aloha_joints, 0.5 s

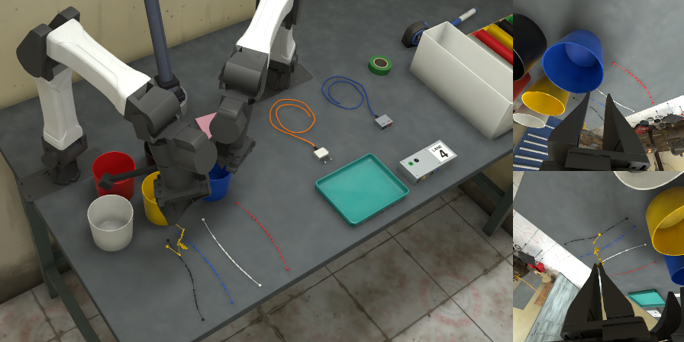R joints 19 0 101 59 87 -44, 376 -216 143, 32 16 -94, -86 47 -21, 5. L joints 53 26 73 65 87 -5, 306 -31 114, 12 -24 -96, 85 52 -2, 26. Camera 1000 -600 1188, -47 44 -77, 58 81 10
[0.922, 0.462, 1.270, 1.139, 1.524, -0.094, 0.35, 0.328, -0.007, 1.758, 1.033, 1.523, -0.766, 0.06]

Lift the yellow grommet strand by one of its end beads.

[0.922, 0.462, 1.270, 1.139, 1.524, -0.094, 0.35, 0.367, -0.286, 1.791, 1.147, 1.538, -1.058, 0.03]
